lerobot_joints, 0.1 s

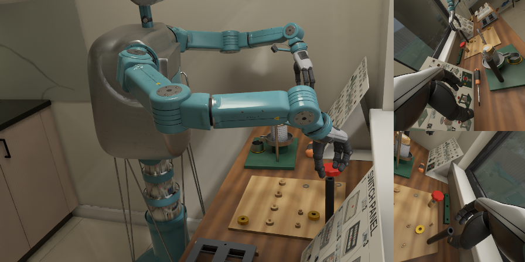R joints 78 65 -73 67 107 -60 -43, 558 -452 195, 0 0 -100, 80 60 0, 39, tips 15 20 124, 23 74 125, 6 73 125. L joints 77 36 -63 68 96 -72 -46, 586 190 202, 0 0 -100, -33 94 0, 58, tips 15 -10 125, 24 -83 125, 7 -83 126. Torso joints 338. Base. Camera 380 -1303 680, -14 91 -39, 99 10 -12
{"right_j1.pos": 78.5, "right_j2.pos": 65.0, "right_j3.pos": -72.7, "right_j4.pos": 66.6, "right_j5.pos": 107.4, "right_j6.pos": -59.6, "right_j7.pos": -43.4, "right_grip.pos": 40, "right_thumb_x.pos": 15.3, "right_thumb_y.pos": 19.7, "right_thumb_z.pos": 124.3, "right_index_x.pos": 23.5, "right_index_y.pos": 73.6, "right_index_z.pos": 125.3, "right_middle_x.pos": 6.0, "right_middle_y.pos": 73.4, "right_middle_z.pos": 125.3, "left_j1.pos": 77.3, "left_j2.pos": 35.7, "left_j3.pos": -63.3, "left_j4.pos": 67.6, "left_j5.pos": 96.1, "left_j6.pos": -71.5, "left_j7.pos": -46.0, "left_grip.pos": 60, "left_thumb_x.pos": 15.4, "left_thumb_y.pos": -10.2, "left_thumb_z.pos": 124.6, "left_index_x.pos": 23.8, "left_index_y.pos": -82.7, "left_index_z.pos": 125.2, "left_middle_x.pos": 6.6, "left_middle_y.pos": -82.9, "left_middle_z.pos": 125.6, "t1.pos": 338.4, "forward.pos": 0.0, "left.pos": 0.0, "turn_left.pos": 0.0}

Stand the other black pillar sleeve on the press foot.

{"right_j1.pos": 76.3, "right_j2.pos": 64.4, "right_j3.pos": -72.6, "right_j4.pos": 66.1, "right_j5.pos": 107.7, "right_j6.pos": -57.6, "right_j7.pos": -44.4, "right_grip.pos": 32, "right_thumb_x.pos": 15.3, "right_thumb_y.pos": 24.7, "right_thumb_z.pos": 124.3, "right_index_x.pos": 23.5, "right_index_y.pos": 68.5, "right_index_z.pos": 125.3, "right_middle_x.pos": 6.0, "right_middle_y.pos": 68.4, "right_middle_z.pos": 125.3, "left_j1.pos": 77.4, "left_j2.pos": 35.7, "left_j3.pos": -63.3, "left_j4.pos": 67.6, "left_j5.pos": 96.1, "left_j6.pos": -71.5, "left_j7.pos": -46.0, "left_grip.pos": 61, "left_thumb_x.pos": 15.2, "left_thumb_y.pos": -9.9, "left_thumb_z.pos": 124.6, "left_index_x.pos": 23.7, "left_index_y.pos": -82.3, "left_index_z.pos": 125.2, "left_middle_x.pos": 6.5, "left_middle_y.pos": -83.1, "left_middle_z.pos": 125.7, "t1.pos": 338.4, "forward.pos": -0.2, "left.pos": -0.2, "turn_left.pos": 0.0}
